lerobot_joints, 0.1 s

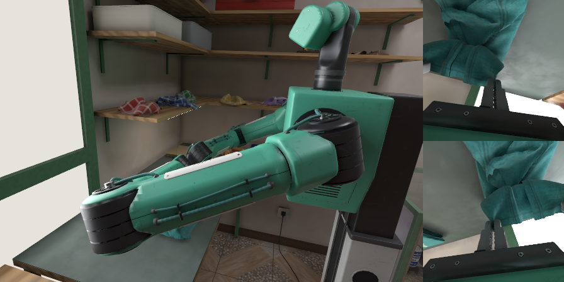R joints 57 35 -80 117 24 -83 86, 576 -94 918, 62 5 -78, 6 99 11, 5. L joints 73 31 -98 115 -150 74 -85, 578 48 920, 61 -12 -79, 5 99 -12, 2. Torso joints 697. Base. Camera 178 726 1387, 25 -93 -28, -96 -28 5
{"right_j1.pos": 56.5, "right_j2.pos": 35.1, "right_j3.pos": -80.3, "right_j4.pos": 117.3, "right_j5.pos": 23.9, "right_j6.pos": -82.8, "right_j7.pos": 86.0, "right_grip.pos": 4, "left_j1.pos": 72.7, "left_j2.pos": 30.6, "left_j3.pos": -98.1, "left_j4.pos": 114.6, "left_j5.pos": -149.6, "left_j6.pos": 74.0, "left_j7.pos": -85.0, "left_grip.pos": 2, "t1.pos": 696.9, "forward.pos": 0.0, "left.pos": 0.0, "turn_left.pos": 0.0}

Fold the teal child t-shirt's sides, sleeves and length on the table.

{"right_j1.pos": 55.9, "right_j2.pos": 35.3, "right_j3.pos": -80.7, "right_j4.pos": 118.5, "right_j5.pos": 22.0, "right_j6.pos": -83.1, "right_j7.pos": 86.9, "right_grip.pos": 6, "left_j1.pos": 72.4, "left_j2.pos": 30.9, "left_j3.pos": -98.3, "left_j4.pos": 115.7, "left_j5.pos": -150.6, "left_j6.pos": 74.6, "left_j7.pos": -84.2, "left_grip.pos": 0, "t1.pos": 696.9, "forward.pos": -0.1, "left.pos": 0.0, "turn_left.pos": 0.0}
